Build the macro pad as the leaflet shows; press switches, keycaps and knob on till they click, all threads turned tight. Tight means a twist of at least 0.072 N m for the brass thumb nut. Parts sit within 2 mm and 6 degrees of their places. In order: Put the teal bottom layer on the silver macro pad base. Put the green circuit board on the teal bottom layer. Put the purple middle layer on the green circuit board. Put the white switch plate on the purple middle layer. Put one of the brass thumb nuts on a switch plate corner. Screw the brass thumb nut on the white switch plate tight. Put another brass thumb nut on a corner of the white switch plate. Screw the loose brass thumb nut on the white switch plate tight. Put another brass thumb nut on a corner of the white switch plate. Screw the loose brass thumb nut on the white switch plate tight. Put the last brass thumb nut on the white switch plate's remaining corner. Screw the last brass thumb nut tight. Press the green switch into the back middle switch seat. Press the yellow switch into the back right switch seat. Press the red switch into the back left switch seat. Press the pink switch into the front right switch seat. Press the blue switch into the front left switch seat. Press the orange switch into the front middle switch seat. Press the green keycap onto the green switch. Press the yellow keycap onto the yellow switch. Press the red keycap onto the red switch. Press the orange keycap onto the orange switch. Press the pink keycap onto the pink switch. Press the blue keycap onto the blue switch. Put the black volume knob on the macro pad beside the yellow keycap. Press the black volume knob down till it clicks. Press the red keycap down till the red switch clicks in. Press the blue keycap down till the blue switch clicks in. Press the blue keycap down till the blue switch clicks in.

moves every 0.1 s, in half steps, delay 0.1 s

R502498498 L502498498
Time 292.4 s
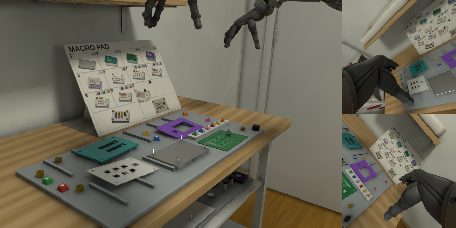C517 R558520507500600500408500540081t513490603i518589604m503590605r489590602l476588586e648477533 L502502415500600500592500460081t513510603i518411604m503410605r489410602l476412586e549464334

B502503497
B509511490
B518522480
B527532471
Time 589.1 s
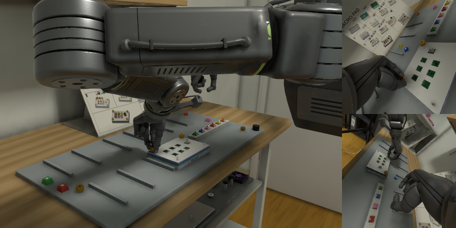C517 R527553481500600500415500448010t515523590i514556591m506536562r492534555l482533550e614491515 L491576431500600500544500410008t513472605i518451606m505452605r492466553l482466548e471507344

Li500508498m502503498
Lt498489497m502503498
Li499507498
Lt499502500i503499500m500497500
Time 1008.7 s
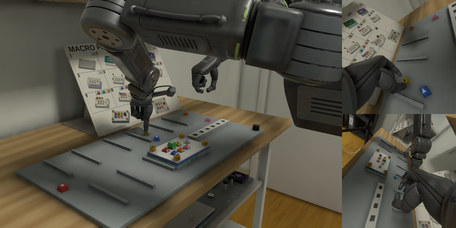C517 R527554481500600500414500449004t515527590i515552592m506536562r492534555l482533550e612481512 L484580474500600500509500400011t512477605i513444605m506464562r492466555l482467550e477498386

Le498522500
L501506496
hold
hold
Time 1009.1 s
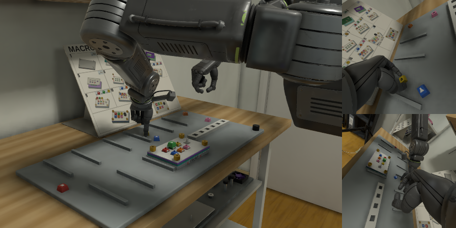C517 R527554481500600500414500449004t515527590i515552592m506536562r492534555l482533550e612481512 L484582474500600500509500400011t512477605i513444605m506464562r492466555l482467550e476501386

hold
Lt501494500i500504500
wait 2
Lt500495500i500504501
Lt500496499i500502500
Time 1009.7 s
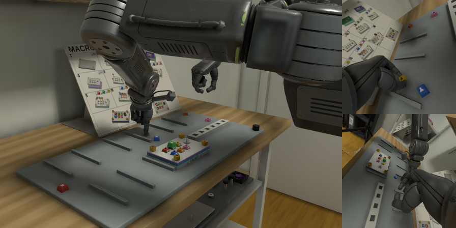C517 R527554481500600500414500449004t515527590i515552592m506536562r492534555l482533550e612481512 L484582474500600500509500400005t513473605i513447605m506464562r492466555l482467550e476501386

Lt501492497i501507497m500500499r500500499l501500499
Lt501488495i502511495m500500497r500500497l501500498
hold
Lt501488496m500500497l501500498
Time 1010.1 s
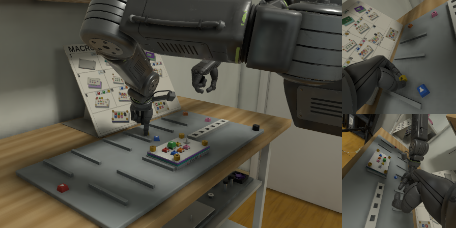C517 R527554481500600500414500449004t515527590i515552592m506536562r492534555l482533550e612481512 L484582474500600500509500400003t513472604i513449605m506464561r492466554l482467549e476501386

Lm500500497r500500498l500500498
Lr500500498
Lm500500497r500500498l500500498
hold
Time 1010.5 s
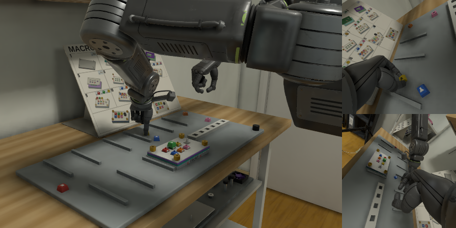C517 R527554481500600500414500449004t515527590i515552592m506536562r492534555l482533550e612481512 L484582474500600500509500400003t513471604i513449605m506464557r492467551l482467546e476501386

Lm500500497r500500498l500499498
Ll501501500
hold
Ll501501501
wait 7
L502492498
L502484498
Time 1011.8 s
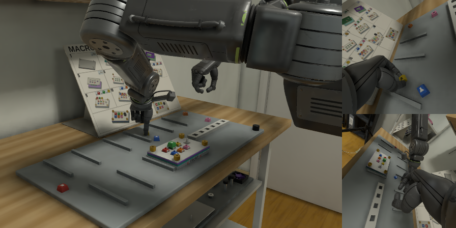C517 R527554481500600500414500449004t515527590i515552592m506536562r492534555l482533550e612481512 L484582474500600500509500400003t513471604i513449605m506463554r492467549l483468545e476501386

L503466496
L506450491500496500500
L520444469500482500500
L540448443498464500500
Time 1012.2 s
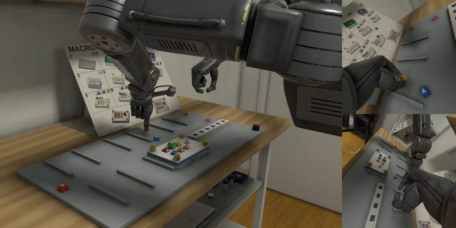C517 R527554481500600500414500449004t515527590i515552592m506536562r492534555l482533550e612481512 L484578474500600500510500400003t513471604i513449605m506463554r492467549l483468545e476499385

L559466416498444500500
L571482398500430502500
L576494393502424502500e491512474
L574496394502424500500e497510493
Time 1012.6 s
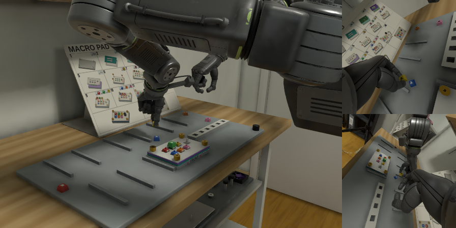C517 R527554481500600500414500449004t515527590i515552592m506536562r492534555l482533550e612481512 L492571462500600499537499407003t513471604i513449605m506463554r492467549l483468545e473496376

L565498407502434500500e505492515
L554502423500446500500e514478533
L539510447498462502500e515476540
L525514466498476500500e512484533
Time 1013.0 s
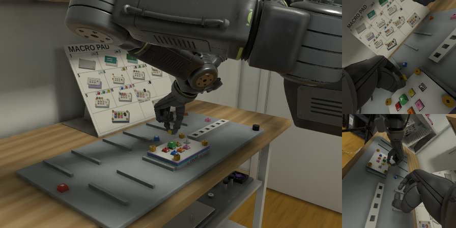C517 R527554481500600500414500449004t515527590i515552592m506536562r492534555l482533550e612481512 L503571445500600501570501429003t513471604i513449605m506463554r492467549l483468545e474495377

L512512482e510492522
Le506496511
hold
L501500496
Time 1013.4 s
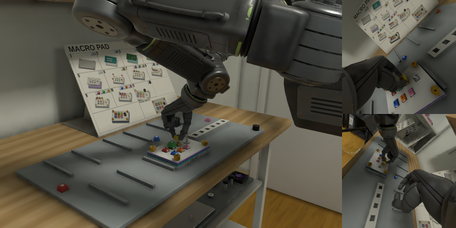C517 R527554481500600500414500449004t515527590i515552592m506536562r492534555l482533550e612481512 L506573441500600500577500437003t513471604i513449605m506463554r492467549l483468545e475493381

hold
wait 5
L501500496500498502500
L501502496500496502500e502492509
L501504494e508490514
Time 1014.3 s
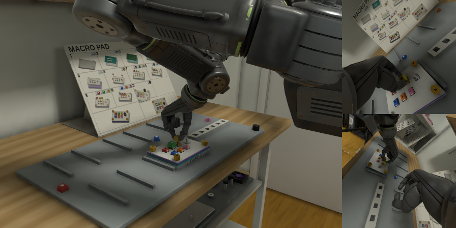C517 R527554481500600500414500449004t515527590i515552592m506536562r492534555l482533550e612481512 L506573441500600500578500437003t513471604i513449605m506463554r492467549l483468545e475493381

L503504496e508486514
L502506498e508486514
L500506498e509484514
L500506498e509484514
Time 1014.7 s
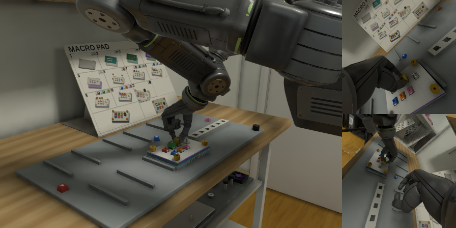C517 R527554481500600500414500449004t515527590i515552592m506536562r492534555l482533550e612481512 L506574441499600500578500438003t513471604i513449605m506463554r492467549l483468545e476491383

L500504498e508484512
L500502498e505488507
Le503492505
hold
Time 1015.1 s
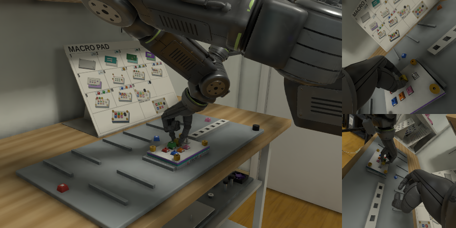C517 R527554481500600500414500449004t515527590i515552592m506536562r492534555l482533550e612481512 L506575441499600500578500438003t513471604i513449605m506463554r492467549l483468545e478488385

hold
hold
L500502498
L500506498
L500510498
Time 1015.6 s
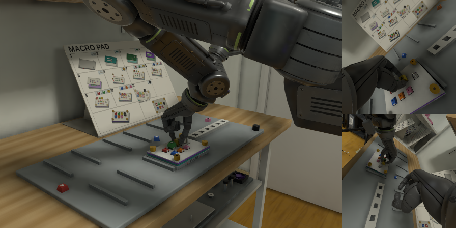C517 R527554481500600500414500449004t515527590i515552592m506536562r492534555l482533550e612481512 L506575441499600500578500438003t513471604i513449605m506463554r492467549l483468545e478488386

L500512498
L500516498
L500518498
Li502509497
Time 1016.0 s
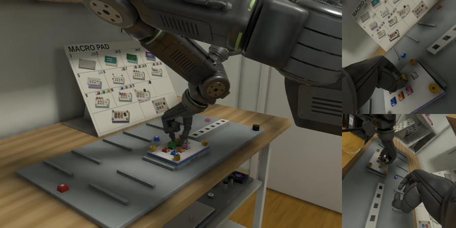C517 R527554481500600500414500449004t515527590i515552592m506536562r492534555l482533550e612481513 L506576441499600500578501438003t512471604i513448605m506463554r492467549l483468545e478489386

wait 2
L498512498500500500500
Lt501493498
Li501507498
L500510498t500496499i500504499
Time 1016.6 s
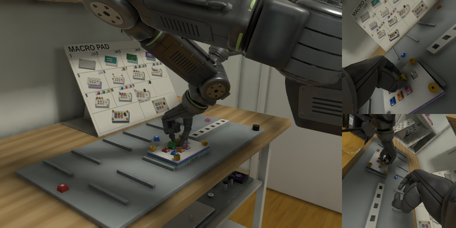C517 R527554481500600500414500449004t515527590i515552592m506536562r492534555l482533550e612481513 L506576441499600500578501438003t512471604i514448604m506464554r492467549l483468545e478489386

L500506498t500499500i500499500
L500500498t500501500
L500496498i500499500
L500492498
hold
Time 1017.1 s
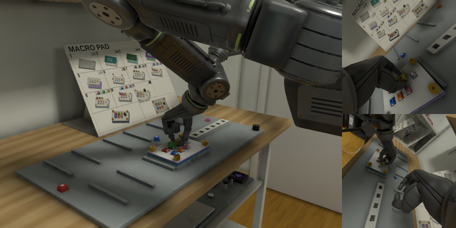C517 R527554481500600500414500449004t515527590i515552592m506536562r492534555l482533550e612481513 L506576441499600500578501438007t512474604i513447604m506464554r492467549l483468545e478489386

L501488496
L501478496t500498499i500501500
L485470485t500499500e498472471
L460468464t500502500i500500501m500500503r500500502l500500501e488466437
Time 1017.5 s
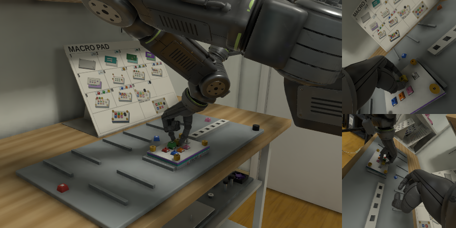C517 R527554481500600500414500449004t515527590i515552592m506536562r492534555l482533550e612481512 L506574441499600500578501438006t512473604i513447604m506464554r492467549l483468545e478488385

L430474441t501504501i500499501m500500505r500500503l500500503e479470398
L409484423i500498501l500500502e472496360
L397496414500498500500i499498500e472530333
L393500410t500501500m499500502r500500502l500500501e482560313
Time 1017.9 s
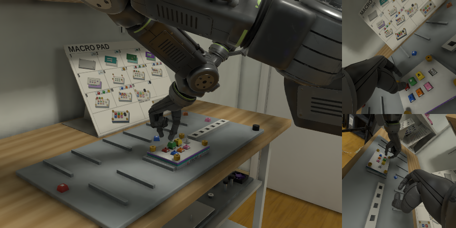C517 R527554481500600500414500449004t515527590i515552592m506536562r492534555l482533550e612481512 L496570433499600500578501438009t513476604i513446605m506464558r492467552l483468547e475483370

L391502409e500574313
L392502407m500500502l500500501e521576319
L389502409m500500502r500500502l500500501e538572336
L391504409500498500500e549566357
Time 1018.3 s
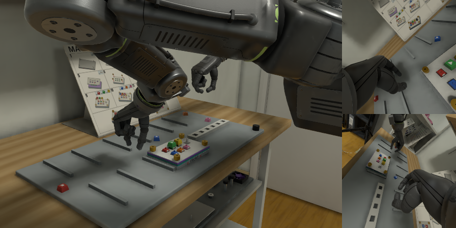C517 R527554481500600500414500449004t515527590i515552592m506536562r492534555l482533550e612481512 L478570418500600500579500438010t513477604i513444605m505464560r492467554l482468548e473494338

L389504409m500500502e553552384
L390502407l500499501e551534408
L400508415
L414518428
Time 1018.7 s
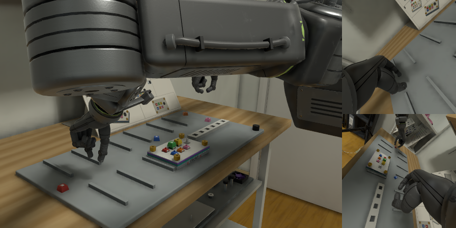C517 R527554481500600500414500449004t515527590i515552592m506536562r492534555l482533550e612482512 L458571403500600500579500439010t513477604i512444605m505464562r492467555l482468549e482504316

L441530450
L467534471
L490528488
L500516498
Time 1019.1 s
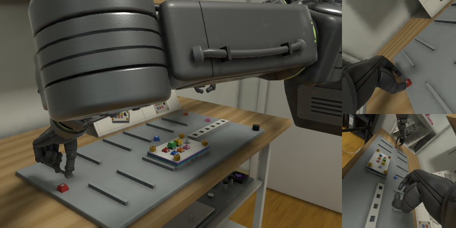C517 R527554481500600500414500449004t515527590i515552592m506536562r492534555l482533550e612481513 L446575393500600500579500439010t513477604i512444605m505464562r492467555l482467550e486506310

hold
L502500500
hold
hold
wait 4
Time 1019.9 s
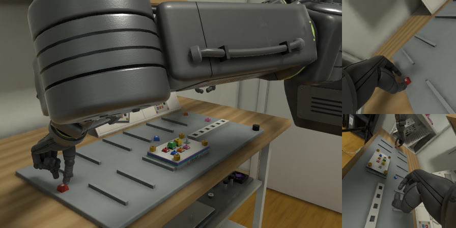C517 R527554481500600500414500449004t515527590i515552592m506536562r492534555l482533550e612481513 L446577393500600500579500439010t513477604i512444605m505464562r492467555l482467550e486506310

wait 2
L502512500
L502524502500498500500
L502528502
L502522502
L502514500
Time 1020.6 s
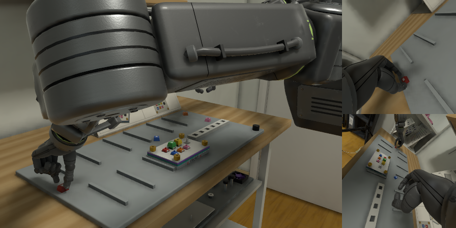C517 R527554481500600500414500449004t515527590i515552592m506536562r492534555l482533550e612481512 L446580393500600500580500439010t513477604i512444605m505464562r492467555l482467550e485507312

hold
L502500498
hold
hold
Lt500496500i501505500
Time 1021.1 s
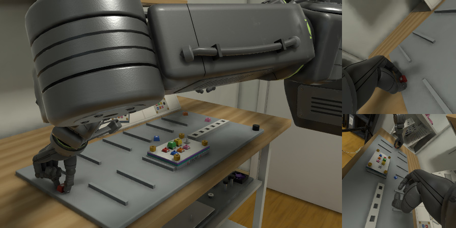C517 R527554481500600500414500449004t515527590i515552592m506536562r492534555l482533550e612481512 L446582393500600500580500440010t513477604i512444605m505464562r492467555l482467550e484507312

hold
Lt500496500
Lt500496500i500505500
Lt500498499i500503499
Lt501494498i501507498m500500498r500499499l500500499
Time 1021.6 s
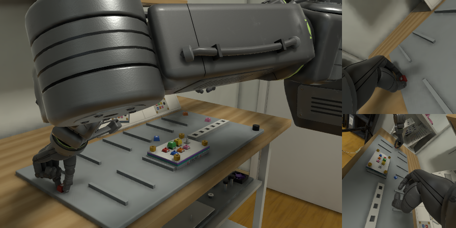C517 R527554481500600500414500449004t515527590i515552592m506536562r492534555l482533550e612481512 L446582393500600500580500440005t513473605i513448606m505464563r492467555l482467550e484507312

Lt501489496i502511496m500500497r500500497l500500498
Ll501500498
Lt501488496i502511496m500500497l501500498
Lt501489497m500500497r500500498l501500498
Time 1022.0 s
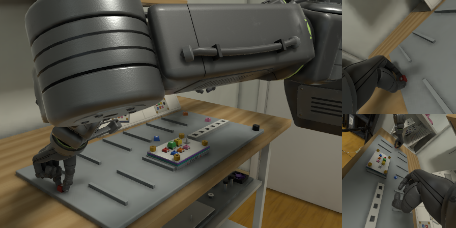C517 R527554481500600500414500449004t515527590i515552592m506536562r492534555l482533550e612481513 L446582393500600500580500440003t513472604i513450605m505464560r492467553l482467548e484507312

Lr500500498l500500498
Lm500500497r500500498l500500498
Lr500500498l500500498
hold
Lm500500498r500500498l501501500
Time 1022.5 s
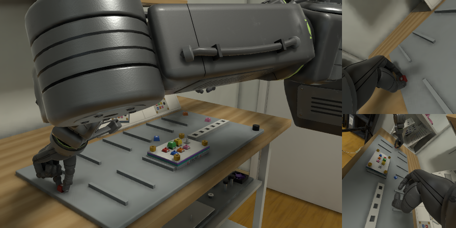C517 R527554481500600500414500449004t515527590i515552592m506536562r492534555l482533550e612481513 L446582393500600500580500440003t513472604i514450605m506464556r492467550l482467545e484507312

hold
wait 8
L502494500
L502484500
L502466500
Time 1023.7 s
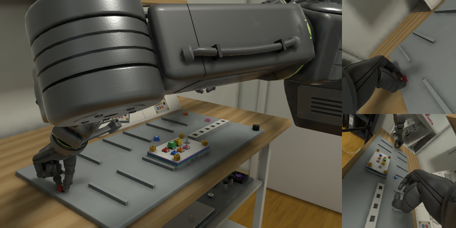C517 R527554481500600500414500449004t515527590i515552592m506536562r492534555l482533550e612481513 L446582393500600500580500440003t513472604i514450605m506464554r492467549l483468545e484507312

L504450501500506500500
L515444509500524500500
L529448518498544500500
L539464528500564500500
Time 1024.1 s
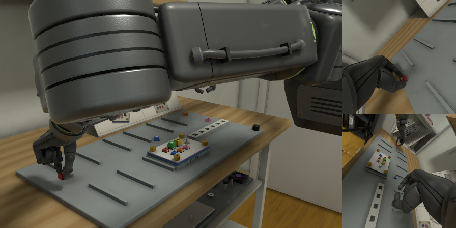C517 R527554481500600500414500449004t515527590i515552592m506536562r492534555l482533550e612481512 L447574394500600500575500434003t513472604i514450605m506464554r492467549l483468545e486506310

L544480533500576500500
L548492536500582500500
L550498536500584500500
L550498536500584500500
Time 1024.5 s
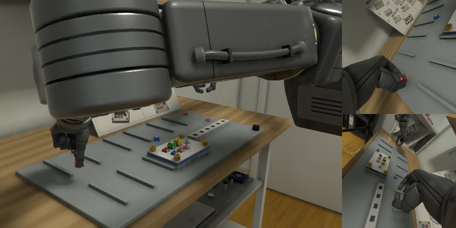C517 R527554481500600500414500449004t515527590i515552592m506536562r492534555l482533550e612481513 L454571399500600499540499408003t513472604i514450605m506464554r492467549l483468545e486505310

L550500536502584498500
L550500536500584498500
L552500537500586498500
L552500537500586498500e468498557
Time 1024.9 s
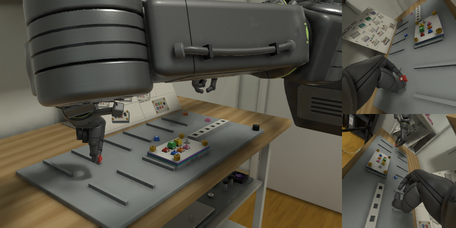C517 R527554481500600500414500449004t515527590i515552592m506536562r492534555l482533550e612481512 L463571405499600499491499400003t513472604i514450605m506464554r492467549l483468545e483505315

L552498537500586498500e465498566
L550498536500584500500e466500571
L550498536500584500500e467502577
L550500534500584500500e470504580
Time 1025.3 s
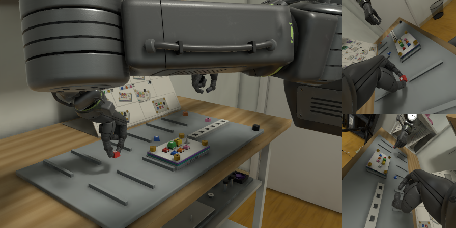C517 R527554481500600500414500449004t515527590i515552592m506536562r492534555l482533550e612481512 L471571412499600499444499417003t513472604i514450605m506464554r492467549l483468545e477504325

L550500534500584498500e471506586
L550500534500584498500e476506589
L550498536500584500500e480504594
L552498537500584500500e485500599
